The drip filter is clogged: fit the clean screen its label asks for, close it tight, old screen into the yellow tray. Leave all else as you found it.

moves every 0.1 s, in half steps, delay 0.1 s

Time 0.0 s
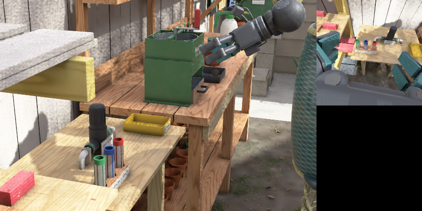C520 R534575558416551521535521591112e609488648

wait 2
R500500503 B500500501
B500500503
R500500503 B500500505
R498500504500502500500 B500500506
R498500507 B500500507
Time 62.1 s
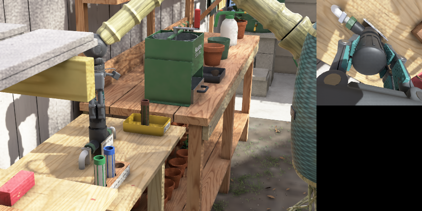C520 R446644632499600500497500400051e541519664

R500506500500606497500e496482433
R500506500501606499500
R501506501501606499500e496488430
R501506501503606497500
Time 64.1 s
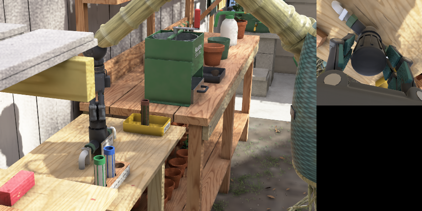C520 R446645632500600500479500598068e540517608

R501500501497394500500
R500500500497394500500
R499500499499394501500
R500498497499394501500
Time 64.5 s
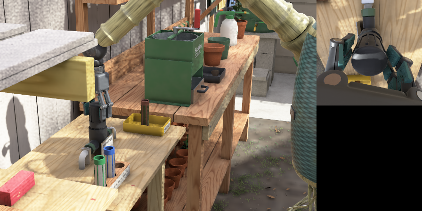C520 R446645632500600500416500554068e541514624

R501498499499396499500
R500500500499396499500e498504578
R500500500497394500500
R500500500497394500500
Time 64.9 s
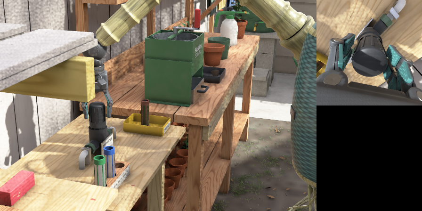C520 R446645632500600500402500478068e541513639

R501500499499396501500
R500500497499396501500e499520571
R500500500500394500500
R501500501499394499500
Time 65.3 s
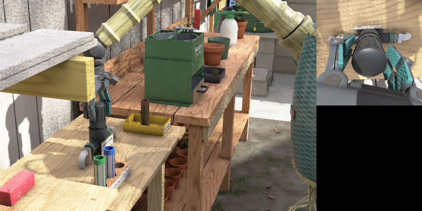C520 R446645632500600500447500415068e541516655

R500500500499396499500e497530568
R499500499497394500500
R499500499497394500500
R500500500499396501500
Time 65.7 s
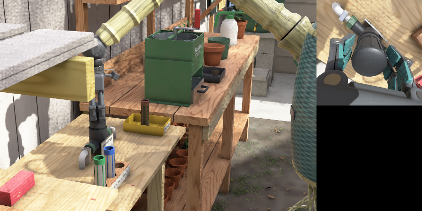C520 R446645632500600500524500403068e540523669

R501498499499396501500e499534552
R501500499500394500500
R500500500500394500500
R500500500499394499500e498538545
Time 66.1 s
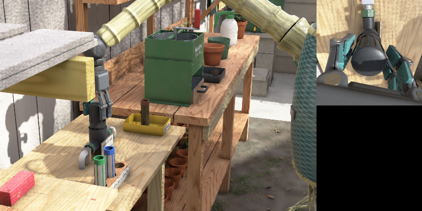C520 R446645632500600500586500449068e540530680

R500498497497394500500
R501500499497394500500
R501500499500396500500e498536534
R500500497500396500500
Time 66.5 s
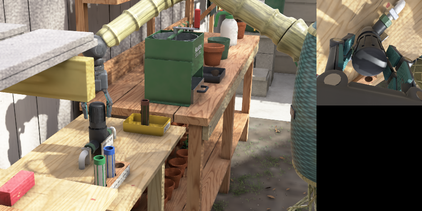C520 R446645632500600500597500526068e540537689

R499500499499394499500
R500500500499394499500e500534527
R500500500499394501500
R501500499499394501500
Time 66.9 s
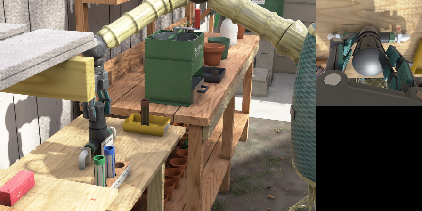C520 R446645632500600500550499587068e539545695

R501498499499402499500e499528520
R501500499499438499500
R500502500500478500500
hold
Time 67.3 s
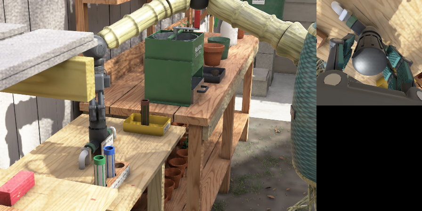C520 R446645632500600500486500599068e539550699

R500498497500500500460
R499498499500500500460
R500500500500502500460
hold
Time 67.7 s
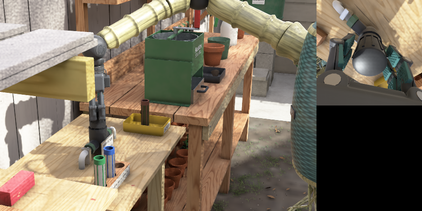C520 R446645632500600500484500599068e539550698

hold
R501498499500500500460
R501498499500500500490
R501500499500500500490
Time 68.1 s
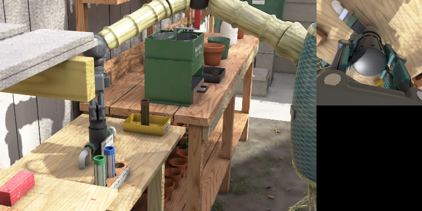C520 R446645632500600500485500599051e539550699

R501500499500500500490
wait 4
R501500499500544500500
R501500499500588500500e501478486
R501500499503604500500
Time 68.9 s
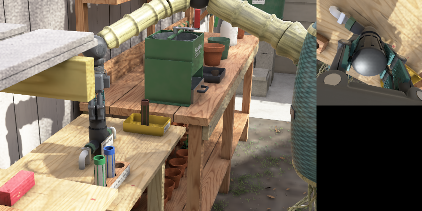C520 R446645632500600500507500600051e539549698

R501500499503604500500e501472477
R501500499503606500500
R501500499503606500500
R501500499503606500500e499466469
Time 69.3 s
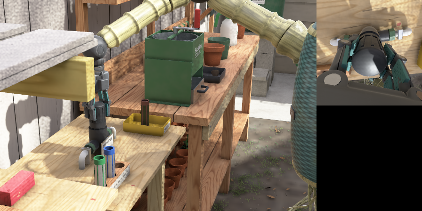C520 R446645632500600499576501565051e540543694

R501500499501606499500
R501500499501606499500
R501500499503606497500e498466459
R501500499503606497500
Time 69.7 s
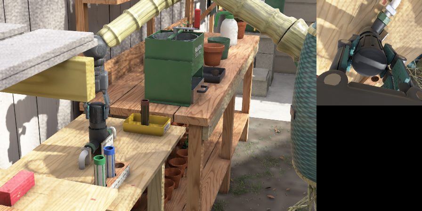C520 R446645632499600499600501492051e540535687

R501500499501606499500
R501502499501606499500e500468452
R501502499503606497500
R501502499500606497500
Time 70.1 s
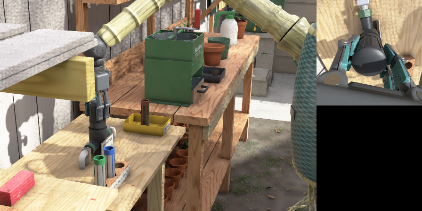C520 R446645632499600500564500423051e540528678

R501502499501606499500e500470446
R501502499501606499500
R503502500501606499500
R503502500501606499500
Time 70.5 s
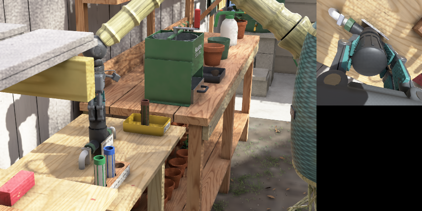C520 R446645632499600499490499401051e540521666

R503502500501606499500e501478432
R503502500503606497500
R503502500503606497500
R501502499503606497500e498488426
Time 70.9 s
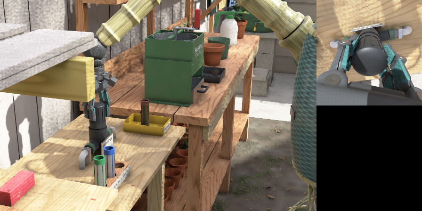C520 R446645632499600499422499438051e541516652

R503502500503606497500
R503502500503606497500
R503502500504604496500
R503502500504604496500e495506420
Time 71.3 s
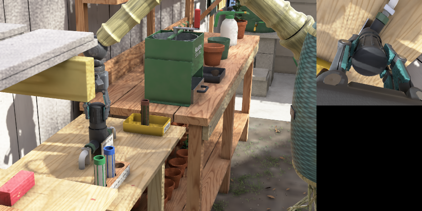C520 R446645632498600499401498512051e541513636

R503502500502606496500
R501502501502606496500
R501502501502606496500
R501502501502606496500
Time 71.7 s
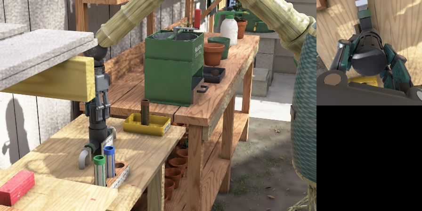C520 R446645632499600500439499579051e541514620

R501502501500598497517e496520436
R501502501500562497500
hold
R500500500501502499500
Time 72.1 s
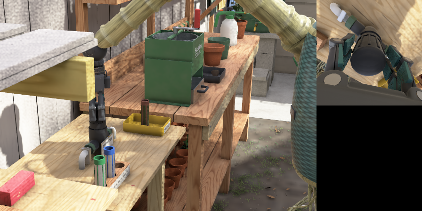C520 R446646632500600500492500600068e540517607

R501500499500492500500
R501500499500456500500
R500500500500416500500e501484558
R500500500499396501500
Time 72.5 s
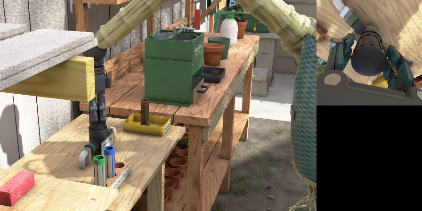C520 R446646632500600500470500596068e540517609

R500498500497394500500
R501498499499394499500
R500500497500394500500
R500500500499394501500e500496581
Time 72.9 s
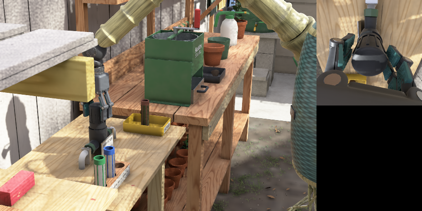C520 R446646632500600500411500545068e540514624

R501500501497394500500
R501500501497396500500
R500500497499396499500
R500498497500394500500e498514575
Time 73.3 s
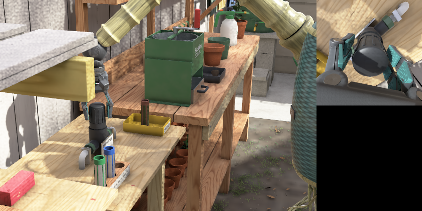C520 R446646632500600500405500468068e540514640

R501500499499394501500
R501500501497396500500
R500500500499396499500
R499500499499394499500
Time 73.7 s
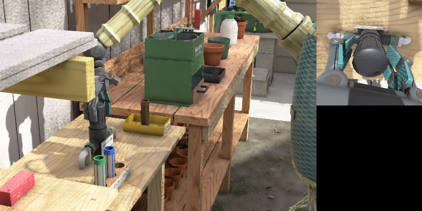C520 R446646632500600500456500410068e540517656

R500500497497394500500e498530569
R500498500497394500500
R500500500499396501500e498534561
R500500497499396501500
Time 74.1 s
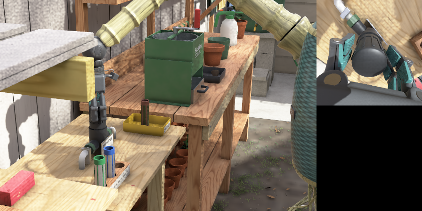C520 R446646632500600500534500406068e540523670

R501500499500394500500
R500498500499394499500e498536548
R500498500499394499500
R500502500497394500500e499538544
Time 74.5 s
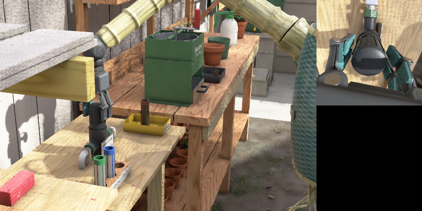C520 R446646632501600500591500458068e540530681

R500500497499396501500
R500500497500396500500e498538537
R500498497500394500500
R500502500499394499500
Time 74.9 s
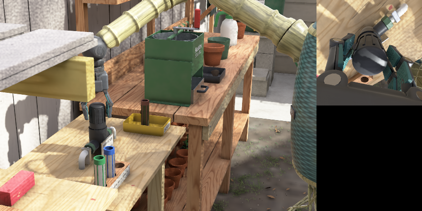C520 R446646632500600501594500535068e539538689

R500500500497394500500e499534528
R500500500497394500500
R500498500500394500500e500532524
R501500499500396500500
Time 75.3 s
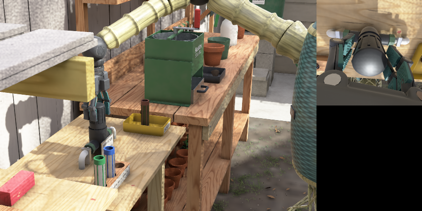C520 R446646632500600500541500591068e539545695

R501500499500402500500
R501500499500438500500
R500498500500478500500
hold
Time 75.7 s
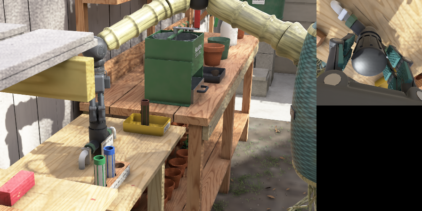C520 R446646632500600501485499599068e539550698

R500500497500500500460
R500500497500500500460
R500500500500500500460
R501498499500502500460
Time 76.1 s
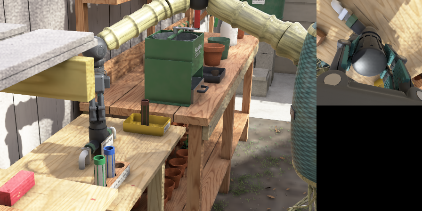C520 R446646632500600501485499599052e539550698

R500500500500502500490
R500500500500500500490e500508506
R500500500500500500490
hold
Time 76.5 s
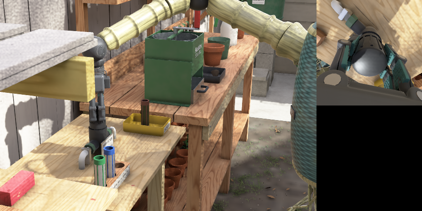C520 R446646632500600501485499599052e539551698

hold
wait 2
R500500500500544500500
R501500499500588500500
R501500499500604500500e501474483
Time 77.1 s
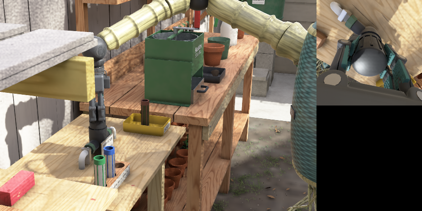C520 R446646632500600501497499600052e539550698

R501500499500606500500
R501500499500606500500e501470477
R501500499501606501500
R501500499503606500500e501468472
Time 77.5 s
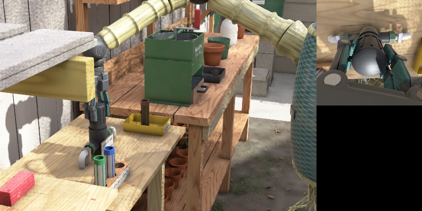C520 R446646632500600500569500572052e539544694

R501500499501606499500
R501500499501606499500
R501500499503606500500e500464462
R501500499504606499500
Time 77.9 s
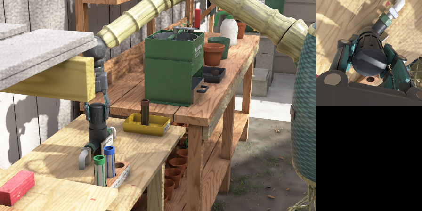C520 R446646632500600499600500502052e540536687

R501502499501606499500
R501502499501606499500e501468456
R501502499501606499500
R501502499501606499500
